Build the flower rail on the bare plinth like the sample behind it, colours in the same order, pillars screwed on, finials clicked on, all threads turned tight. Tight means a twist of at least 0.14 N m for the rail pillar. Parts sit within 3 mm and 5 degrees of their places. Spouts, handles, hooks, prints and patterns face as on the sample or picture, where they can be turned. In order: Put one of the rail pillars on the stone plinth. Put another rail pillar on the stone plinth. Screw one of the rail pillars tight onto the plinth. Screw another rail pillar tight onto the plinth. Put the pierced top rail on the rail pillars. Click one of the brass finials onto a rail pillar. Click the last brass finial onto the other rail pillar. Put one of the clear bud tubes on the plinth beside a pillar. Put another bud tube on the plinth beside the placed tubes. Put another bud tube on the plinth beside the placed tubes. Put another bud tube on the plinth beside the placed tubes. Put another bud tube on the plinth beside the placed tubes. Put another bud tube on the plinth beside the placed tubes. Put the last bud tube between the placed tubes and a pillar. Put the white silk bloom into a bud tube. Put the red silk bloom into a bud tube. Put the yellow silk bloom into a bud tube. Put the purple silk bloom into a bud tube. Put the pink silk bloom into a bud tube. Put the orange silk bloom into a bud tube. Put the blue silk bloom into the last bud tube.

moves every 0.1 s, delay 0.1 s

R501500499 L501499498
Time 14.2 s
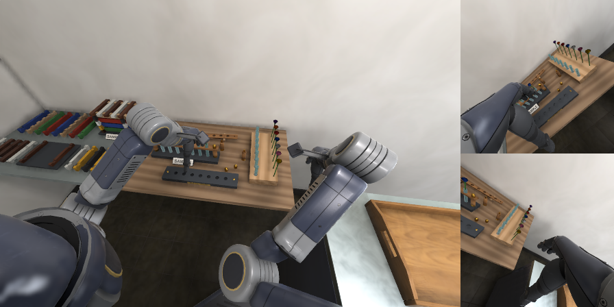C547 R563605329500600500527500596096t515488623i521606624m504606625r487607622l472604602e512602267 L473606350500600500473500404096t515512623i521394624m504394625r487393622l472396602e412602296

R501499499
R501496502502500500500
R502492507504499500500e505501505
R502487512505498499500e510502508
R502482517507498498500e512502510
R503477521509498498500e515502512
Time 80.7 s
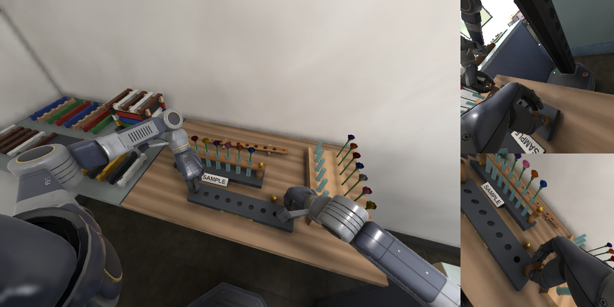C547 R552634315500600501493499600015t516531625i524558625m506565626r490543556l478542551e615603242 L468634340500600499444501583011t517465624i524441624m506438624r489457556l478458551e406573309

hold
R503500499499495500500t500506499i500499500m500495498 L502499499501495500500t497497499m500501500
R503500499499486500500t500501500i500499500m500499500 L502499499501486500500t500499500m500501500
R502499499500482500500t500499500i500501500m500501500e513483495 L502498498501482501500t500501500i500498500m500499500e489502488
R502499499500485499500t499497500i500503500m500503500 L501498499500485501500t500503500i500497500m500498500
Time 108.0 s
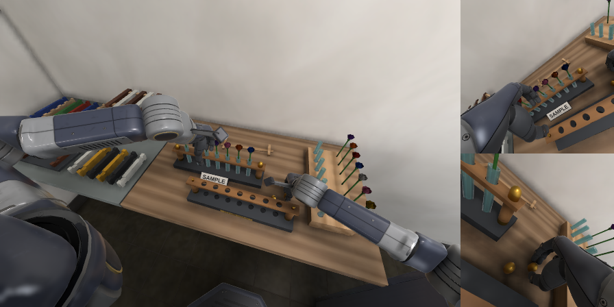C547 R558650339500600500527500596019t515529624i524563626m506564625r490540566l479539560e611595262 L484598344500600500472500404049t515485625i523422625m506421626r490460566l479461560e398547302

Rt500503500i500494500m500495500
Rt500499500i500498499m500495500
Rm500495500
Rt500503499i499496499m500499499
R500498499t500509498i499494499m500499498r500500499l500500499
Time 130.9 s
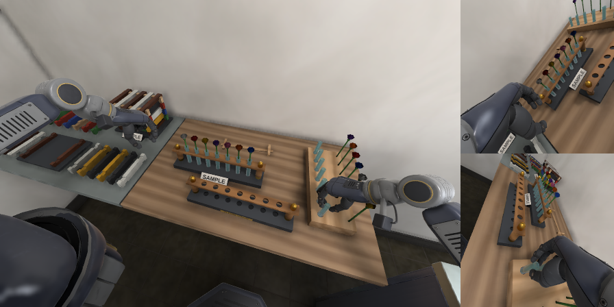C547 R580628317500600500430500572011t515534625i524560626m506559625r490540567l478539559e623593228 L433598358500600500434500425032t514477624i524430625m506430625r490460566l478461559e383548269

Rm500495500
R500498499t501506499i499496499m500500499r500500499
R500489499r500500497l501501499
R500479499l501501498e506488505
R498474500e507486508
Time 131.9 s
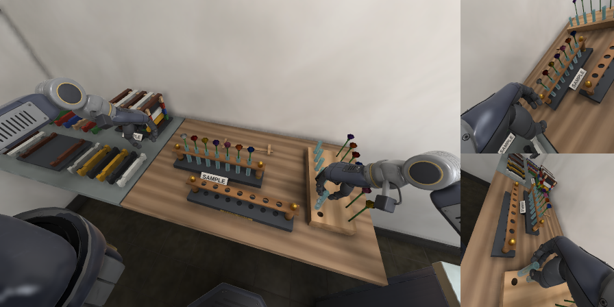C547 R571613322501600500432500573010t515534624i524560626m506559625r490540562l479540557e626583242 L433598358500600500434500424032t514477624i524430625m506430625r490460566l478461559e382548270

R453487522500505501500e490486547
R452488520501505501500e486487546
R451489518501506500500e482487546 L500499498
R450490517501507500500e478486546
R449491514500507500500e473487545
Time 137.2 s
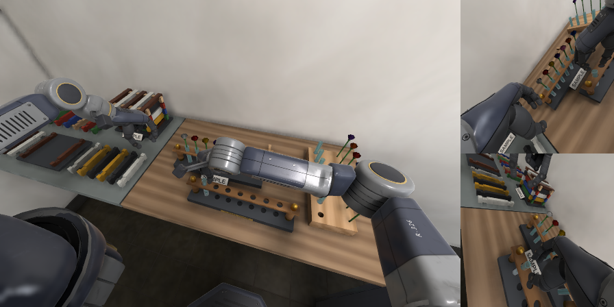C547 R485618338494600500459498591026t514526625i524568626m506567626r490540564l479540558e577574297 L433598358500600500434500425032t514477624i524430625m506430625r490460566l478461559e383548269

R553494496500497499500e547499480
R555496495500497499500r500500501e547500475
R555499494500497499500e545501471
R555501494500497499500e541502468
R555502494499497499500e538503465
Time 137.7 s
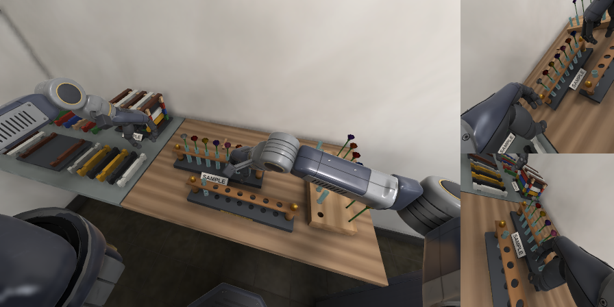C547 R513615337496600500455498589026t515527625i524567625m506568626r490540566l478540559e601574285 L433598358500600500434500425032t514477624i524430625m506430625r490460566l478461559e383548269

R555502494499497499500e536501462
R555503493500496499500
R555503492500496498500
R555503492500497498500
R556503492500497499500e520503458
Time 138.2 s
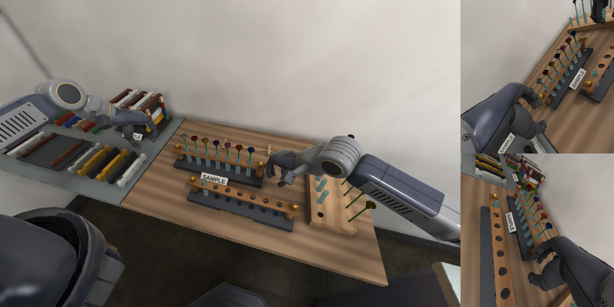C547 R546617333498600500449499586026t515527625i524567625m506568626r490540566l478540559e622576259 L433598358500600500434500424032t514477624i524430625m506430625r490460566l478461559e383548269

R556504492500497499500e516501460
R554503492500497499500e512501464
R549502492500498499500e508503469
R544501493500499499500e505502476
R534499494500499499500e503500483
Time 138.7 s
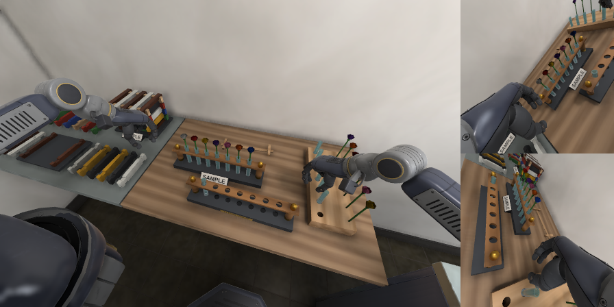C547 R574619330499600500445500584026t515527625i524567625m506568626r490540566l478540559e628577240 L433598358500600500434500425032t514477624i524430625m506430625r490460566l478461559e382548269

R523498496e502500489
R511499498e501500496
R503500499
hold
R500499499
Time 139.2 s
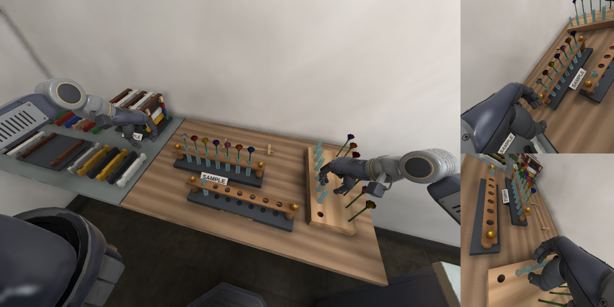C547 R583618328500600500444500583026t515527625i524567625m506568626r490540566l478540559e629577237 L433597358500600500434500424032t514477624i524430625m506430625r490460566l478461559e383548269

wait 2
R500503499
R500508499500499500500
R500512500
R500515500
R500515499
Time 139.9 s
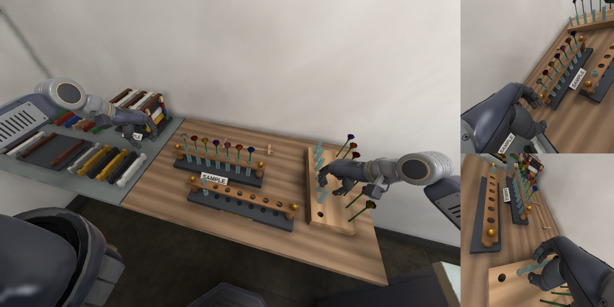C547 R583622329500600500444500583026t515527625i524567625m506568626r490540566l478540559e628580237 L433597358500600500434500425032t514477624i524430625m506430625r490460566l478461559e383548269

R500512498501500500500t500505500i500498501m500495500
R500509498t500506500i500497501m500494500
R501506499t500506499i500496500m500494499
Rt500505500i500494500m500494500
Rt500505500i500494500m500495500
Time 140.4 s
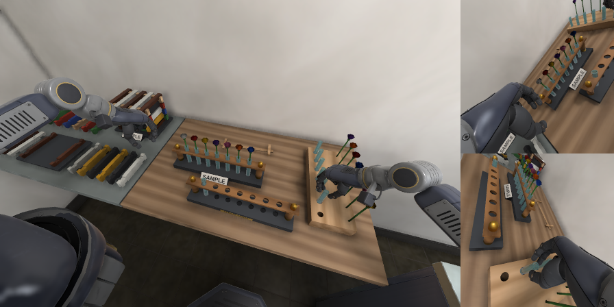C547 R583628329500600500444500583015t515533624i524563626m506561625r490540566l478540559e627583236 L433597358500600500434500424032t514477624i524430625m506430625r490460566l478461559e383548269

Ri500494500m500495500
Rt500502499i500498499m500499499
R500500499t500504499i499498499m500499499r500500499l501500499
Rr500500498l501500498
R500498499r500500497
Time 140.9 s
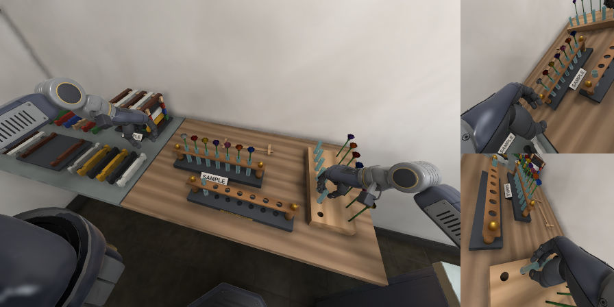C547 R583628329500600500444500583011t515533625i524560626m506558625r490540566l479540559e627583236 L433597358500600500434500425032t514477624i524430625m506430625r490460566l478461559e383548269

R500489499t501504499r500501498e502492503
R499479499e504486504
R497475499
R493476499
R482483500
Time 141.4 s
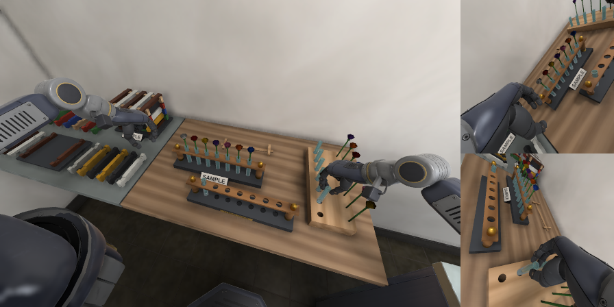C547 R582619329500600501444500583011t515534625i524561626m506558625r490541563l479540557e628578238 L433598358500600500434500424032t514477624i524430625m506430625r490460566l478461559e383548269

R469490501500501500500
R458492504500502500500e497490526
R450491506500503500500e494489534
R447489507500503500500e490488540
R446488508500503500500e485489544
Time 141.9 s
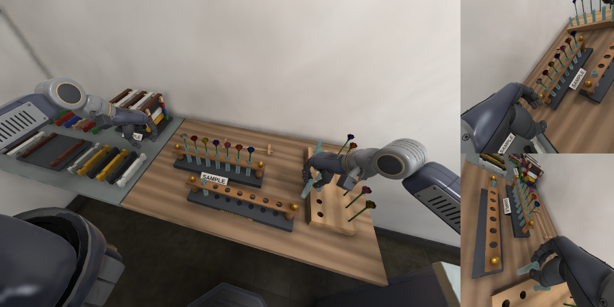C547 R561614331500600500446500584011t515534625i524561626m506558625r490541563l479540557e626572253 L433598358500600500434500424032t514477624i524430625m506430625r490460566l478461559e383548269

R447487509500504500500e482487545
R447487508500504501500e477487545
R448486507500504501500
R448485506501504500500
R447486504501504500500e462488541
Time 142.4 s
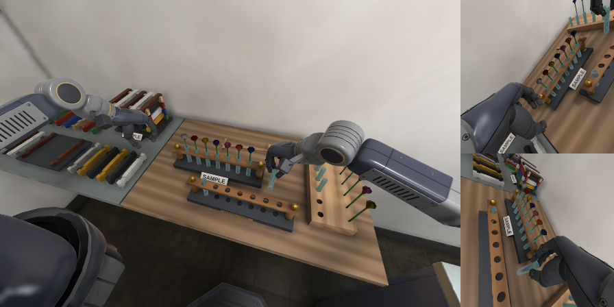C547 R535607335500600499452500588011t515534625i524561626m506558625r490541563l479540557e616567273 L433598358500600500434500425032t514477624i524430625m506430625r490460566l478461559e383548269

R447487503500504500500e459486538
R447489501500503501500e456486534
R448490499501503501500
R452493497
R457496495500502500500
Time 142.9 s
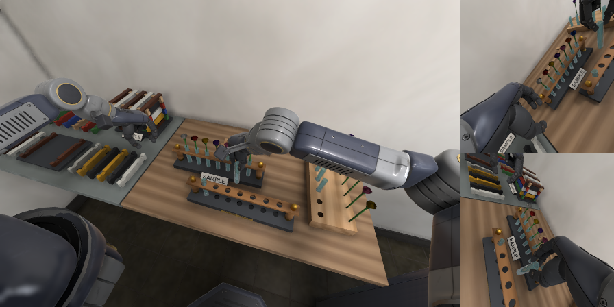C547 R506601337500600500458500591011t515534625i524561626m506558625r490541563l479540557e594560292 L433598358500600500434500424032t514477624i524430625m506430625r490460566l478461559e383548269

R468500495e469494513
R479502496e480496506
R491501497e490501503
hold
hold
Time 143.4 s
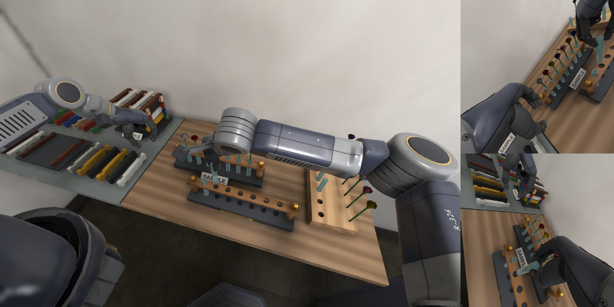C547 R490601336500600500459500591011t515534625i524561626m506558625r490541563l479540557e579558298 L433598358500600500434500424032t514477624i524430625m506430625r490460566l478461559e383548269

hold
hold
R501503498500500501500
R502506497
R503508498500500501500
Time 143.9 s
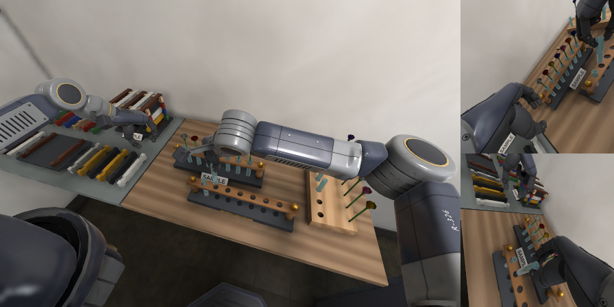C547 R491602335500600500459500591011t515534625i524561626m506558625r490541563l479540557e580559298 L433598358500600500434500425032t514477624i524430625m506430625r490460566l478461559e383548269

R502509498500500501500
R501510498
R501510499
R501514499
R501520499e501509499
